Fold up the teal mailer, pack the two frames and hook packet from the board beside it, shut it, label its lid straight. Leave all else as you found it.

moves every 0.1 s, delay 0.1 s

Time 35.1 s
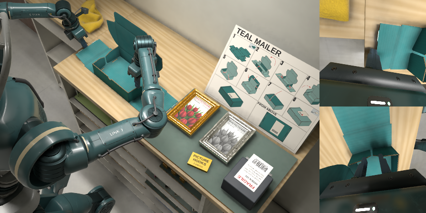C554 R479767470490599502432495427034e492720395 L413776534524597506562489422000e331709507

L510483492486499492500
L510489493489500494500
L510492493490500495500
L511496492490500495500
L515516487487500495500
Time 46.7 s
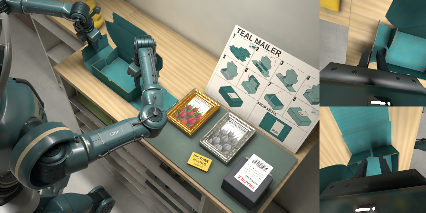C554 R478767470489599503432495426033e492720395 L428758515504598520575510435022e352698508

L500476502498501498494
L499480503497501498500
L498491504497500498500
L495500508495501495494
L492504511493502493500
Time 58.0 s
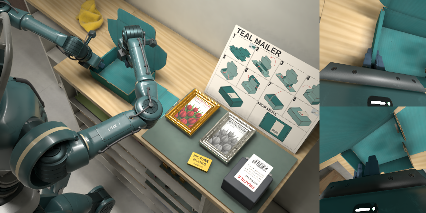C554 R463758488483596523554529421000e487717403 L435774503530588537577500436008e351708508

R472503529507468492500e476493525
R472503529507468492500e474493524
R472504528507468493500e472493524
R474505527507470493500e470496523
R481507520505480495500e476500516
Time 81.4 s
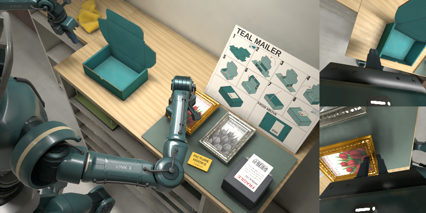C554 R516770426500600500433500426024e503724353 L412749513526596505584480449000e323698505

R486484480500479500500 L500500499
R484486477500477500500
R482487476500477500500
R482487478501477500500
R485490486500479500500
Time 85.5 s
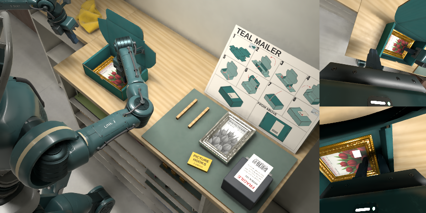C554 R465779480500600500576500436030e481724407 L412749512526596505584480449000e323698505

R500475500
R500469500
R499468500
R499464499499503501500e503481503
R498463497499506501516e504480501
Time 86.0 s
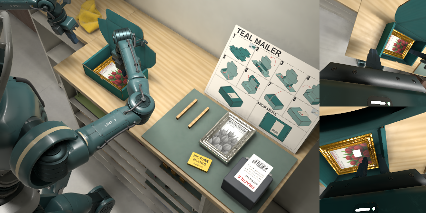C554 R465767480500600500576500436030e483719407 L412749512526596505584480449000e323698505

R502472494500508500500
R506484489500509500500
R515493478500514500500
R523497469500519500500
R529500462500522500500e527498463
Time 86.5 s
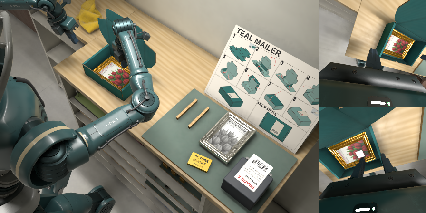C554 R468754474500600500564500423046e488714403 L412749513526596505584480449000e323698505

R530501460500523500500e527494458
R530500459500523500500e523497458
R531500460499523500500
R533500461499523500500
R535500461500521501500
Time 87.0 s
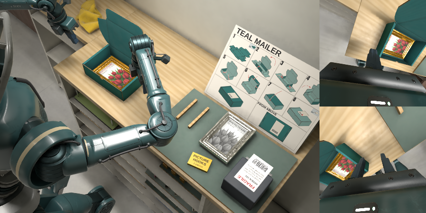C554 R484754453500600500527500404046e500714381 L412749512526596505584480449000e323698505

R537500462500520500500
R538499464499519500500
R538499466499518500500
R539499466500518500500e503495466
R539500466500518500500e502492468
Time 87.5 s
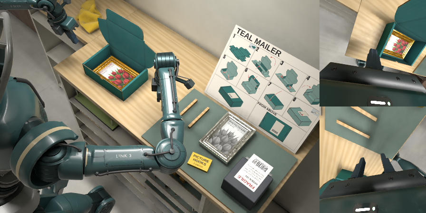C554 R504754434499600500490500401046e505714360 L412749512526596505584480449000e323698505

R540499465500518500500
R539499466500518500500
R539499466500518500500
R539499466499518500500
R539499466499518500500
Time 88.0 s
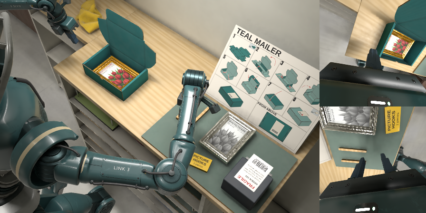C554 R525754415499600500457500410046e505711344 L412749512526596505584480449000e323698505

R538500467500518499500
R533500470500516499500
R522499480500510500500
R510499491500504500500
hold
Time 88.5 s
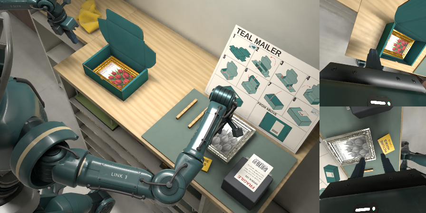C554 R543753400499600500433500426046e504710337 L412749512526596505584480449000e323698505

hold
hold
R508515501499500499500
R514530501
R511538500
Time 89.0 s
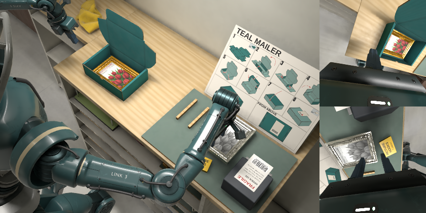C554 R546757399500600500432500426046e504711338 L412749512526596505584480449000e323698505

R505539499e499508501
R501533500
R500525500
R500514500
hold
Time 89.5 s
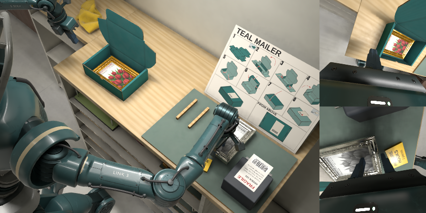C554 R548774399500600499432500426046e504716339 L412749512526596505584480449000e323698505

hold
R500502500500501500493
hold
R500502500499500500493
R500502500
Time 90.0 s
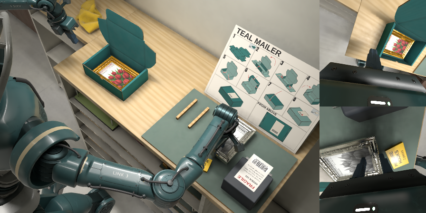C554 R548774399501600500432500427037e504716339 L412749512526596505584480449000e323698505

R500502500500500500493
hold
R500502500500500500493
hold
R500502500499500501493
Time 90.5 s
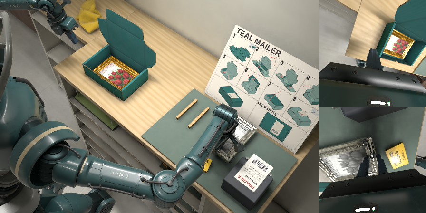C554 R548774399501600500432501427024e503716339 L412749512526596505584480449000e323698505

hold
hold
hold
R500483500
R500463501
R500451502
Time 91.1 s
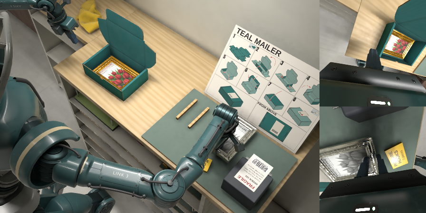C554 R548772399500600499432499427024e504715339 L412749512526596505584480449000e323698505

R498454501
R497467501501499499500
R494481504501497500500
R488491508500491500500
R481497512500485500500
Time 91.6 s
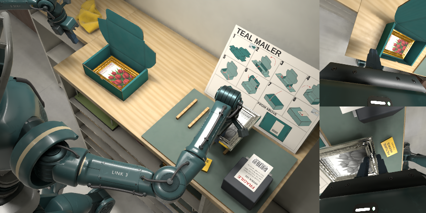C554 R547753400500600500433500425024e504710339 L412749512526596505584480449000e323698505

R474501516500480500500
R468503519500477500500e500499500
R465504521501475500500
R465503521501475500500
R465503521500475500500
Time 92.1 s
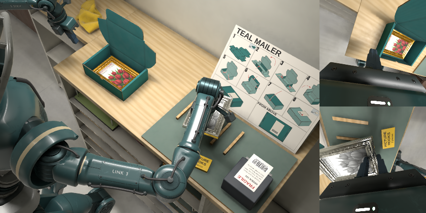C554 R532753409501600499466499406024e505710340 L412749512526596505584480449000e323698505

R465503521500475500500
R466503521500475501500
R465503521501475501500
R466503521501475500500
R466503521500475500500
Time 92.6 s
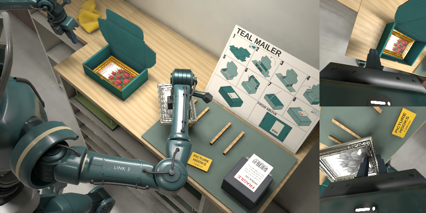C554 R513755420500600499513499401024e505713346 L412749512526596505584480449000e323698505

R467502523500475501500
R468502526500476501500e500501525
R468502532501481500500
R466501540501485500500
R467501544501488501500
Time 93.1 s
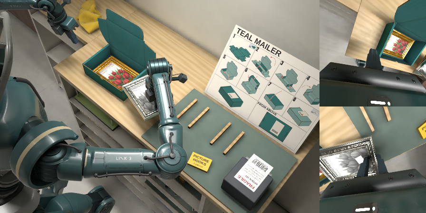C554 R495757433501600499554499416024e505714360 L412749512526596505584480449000e323698505

R468501546501488501500
R469501547500488500500
R469501547500489500500
R469501548501491500500e478495548
R471503546501494500500e476494543
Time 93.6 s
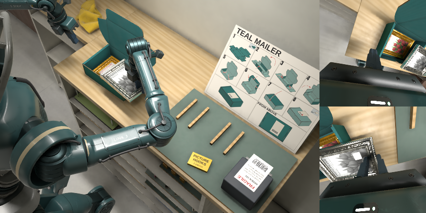C554 R478758458501600499571499430024e498716387 L412749512526596505584480449000e323698505

R471503545501496500500
R474504541501497501500
R483502527
R493501511
hold
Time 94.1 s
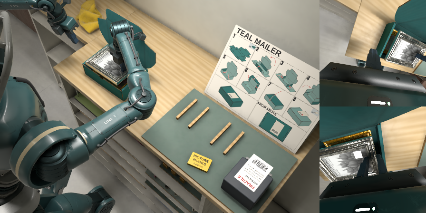C554 R464760479500600499577499436024e484713408 L412749513526596505584480449000e323698505

hold
hold
hold
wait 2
R504508504
R507518507
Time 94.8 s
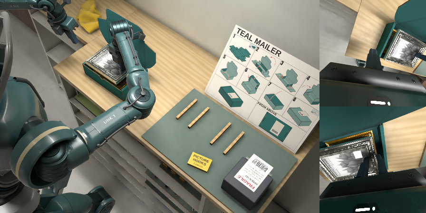C554 R464760479500600499576499436024e483714408 L412749512526596505584480449000e323698505

R505527505501499501500
R502531502
R502526499501500500500
R502518499500500500510
R501508499500500500506
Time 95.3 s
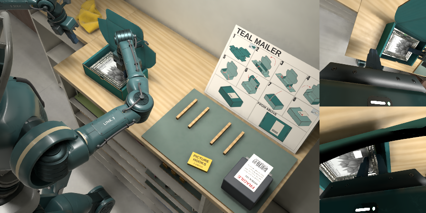C554 R466773481500600500577500436024e482720408 L412749512526596505584480449000e323698505

hold
hold
R500501500
hold
R500500500
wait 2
R500482500
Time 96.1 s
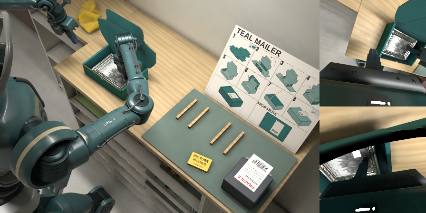C554 R466775481500600500577500436030e482721408 L412749512526596505584480449000e323698505

R500464500500501500500e505480501
R498456497500503500500
R496460494500505500540
R499471491500504500540
R505483487501502499540
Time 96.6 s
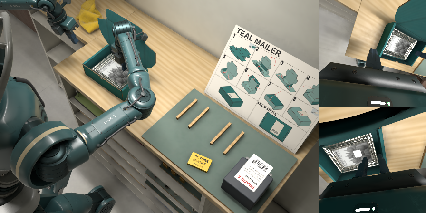C554 R465759480500600500574500433032e484713407 L412749512526596505584480449000e323698505

R515494477501499499540
R524498466502496499540
R529500460502495499540
R531500458502495498532e526502454
R531501458502495498500e523499452
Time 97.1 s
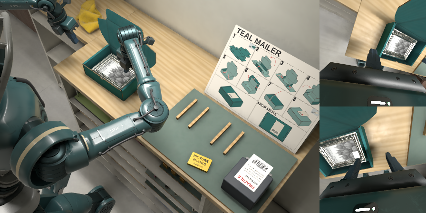C554 R474754466502600504576501435077e495713393 L412749512526596505584480449000e323698505

R531501458502496499500
R531503457502496499500
R530503457502496498500
R530504457502496498500
R530506457502496499500
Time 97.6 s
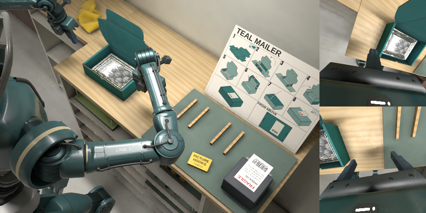C554 R491755443505599509581501441100e504714366 L412749512526596505584480449000e323698505

R530506457501496499500
R529506456501497499500
R529506457502497498500
R529507457502496498500
R529507456501496499500
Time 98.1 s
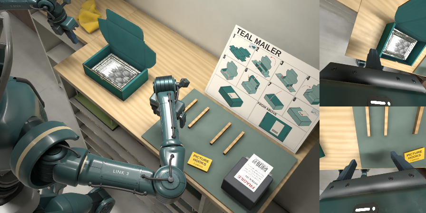C554 R507758420507599513585501447100e504713338 L412749512526596505584480449000e323698505

R529506457502497499500
R530506457502497498500
R529506457502497498500
R528506458501497499500
R526505461501497499500
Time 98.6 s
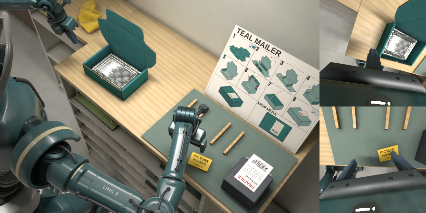C554 R523762397509598517588500453100e496708315 L412749512526596505584480449000e323698505

R516503476501498499500
R507502489
hold
R501500500500500500500
hold
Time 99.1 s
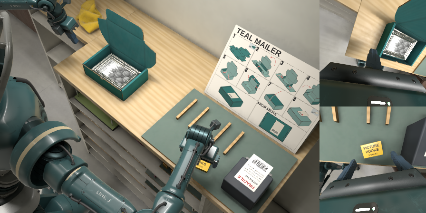C554 R531763385509598519590500456100e491704308 L412749512526596505584480449000e323698505

hold
R502514507
R505528513
R504527511
R502518505
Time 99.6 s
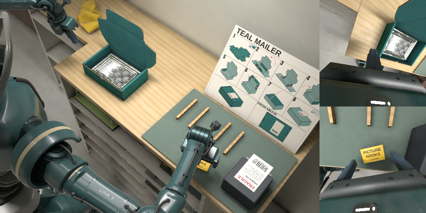C554 R532771389509598519590500456100e493707311 L412749512526596505584480449000e323698505

R500516501
R500518500
R501512500
R500504500
hold
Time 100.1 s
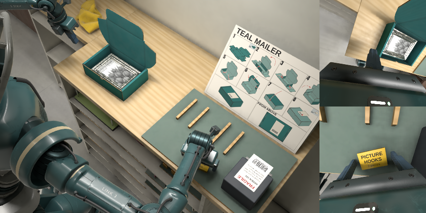C554 R532778389509598519590500456100e494709313 L412749512526596505584480449000e323698505

R500500500500499500497
hold
R500500500500500500497
hold
R500500500500500500497
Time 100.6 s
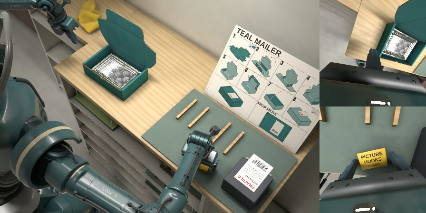C554 R532778389509598519590500456094e494709313 L412749512526596505584480449000e323698505

hold
R500500500500500500497
hold
R500500500500500500497
hold
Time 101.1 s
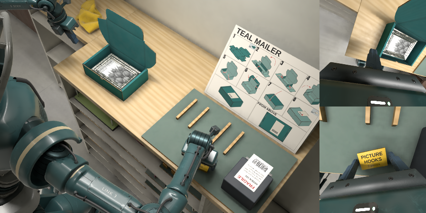C554 R532778389509598519590500456085e494709313 L412749512526596505584480449000e323698505

R500500500500500500497
hold
R500499500500500500497
hold
R500500500500500500497
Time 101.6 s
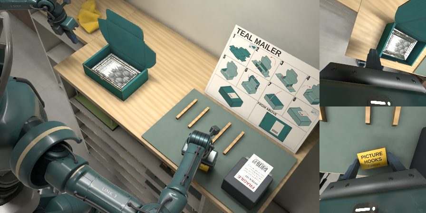C554 R532778389509598519590500456079e494709313 L412749512526596505584480449000e323698505

hold
R500500500500500500497
hold
R500500500500500500497
hold
R500500500500500500497
R500500500500500500497
R500500500500500500497
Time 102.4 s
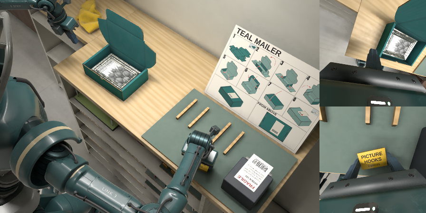C554 R532778389509598519590500456073e494709313 L412749512526596505584480449000e323698505

R500500500500500500497
R500500500500500500497
R500498500 L501497501499499500500
R499487501500500500497 L504484503497491500500
R498477503 L507470505495482501500e513486502
R494478508500501500500 L509462507494478501500e515482502
R489485515 L510462507493478501500e518483502
R480489527500502500500 L510463507493478501500e518484501
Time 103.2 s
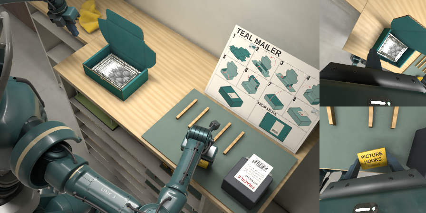C554 R531771391509598519590500456073e494708313 L414738514525597504593478470000e327693506

R472491537500503500500e512505522 L511464507494478501500
R469491542500503500500 L513466506494478501500
R469490542500502500500 L517469505494477501500
R468491541500502500500 L522475504494477501500
R468491542500503500500 L527478503495478500500
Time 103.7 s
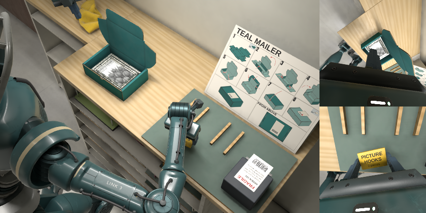C554 R517766409510598518588500452073e500711325 L421719518522598501597478513000e338685506

R468491543500503500500 L533482502496478499500
R468490542500502500500 L538487500497477499500
R469490541500502500500 L543493499497477499500
R469491541501503501500e503500547 L547496498497477498500
R468492542501503501500e500499548 L547498498497478498500
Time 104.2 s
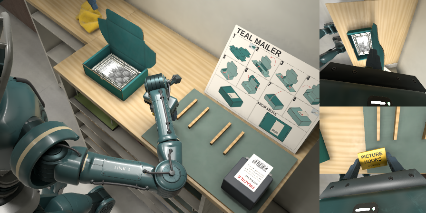C554 R500760432511598517585499448073e505716348 L439711518522598502583481553000e357679503

R468492542500502500500 L542498498498481498500
R468493541500502500500 L527498499499487499500
R467495541500503500500 L513499500500494499500
R467499541500503500500
R467501541501503500500
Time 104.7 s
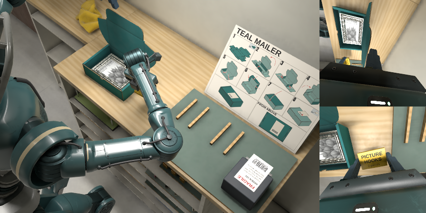C554 R482757454511598517582500443073e502716375 L457709518522597505563481575000e375677497

R467503540501503500500 L500501500500500500500
R467504541500503500500
R467505540500503500500e473497542
R466505540501503499500
R468504539501502499500
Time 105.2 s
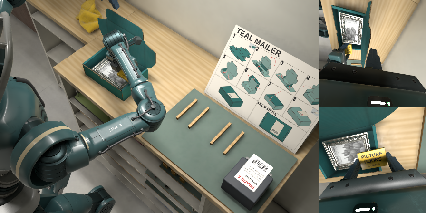C554 R462759478513598516579500438073e486716405 L457709518523597505563481575000e375677497

R471504535501502500500
R482503523
R492501510
hold
R500500501500500500500
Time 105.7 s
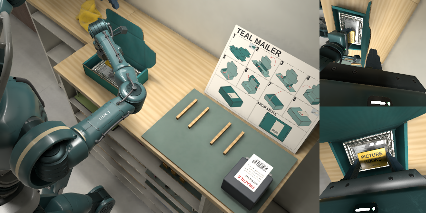C554 R452760490513598516577500436073e476715414 L457710518523597505563481575000e375677497

hold
hold
R499518501
R498535502
R499536502
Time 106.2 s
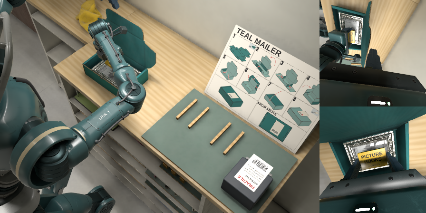C554 R452763491513598516577500436073e476717414 L457709518523597505563481575000e375677497

R500526501500500500511
R500514500e499504499
Re501499499
R500500500
hold
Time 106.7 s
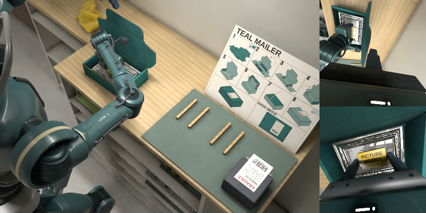C554 R451775491513598516577500436084e474722414 L457709518523597505563481575000e375677497

hold
R500488500
R500474499500501500500
R501463495500504500500
R504461489500507501497 L499500499
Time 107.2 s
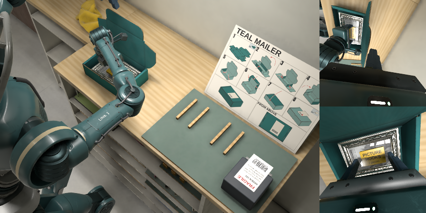C554 R451767491514598516576500435084e475719414 L457709518523597505563481575000e375677497

R509469485500510502500 L498505497499500500500
R514481483501513503497e517492487 L496511495
R520489480501515504497 L493514492
R525493478501517505497 L490513489
R526495476501518505497 L483517481501500499500
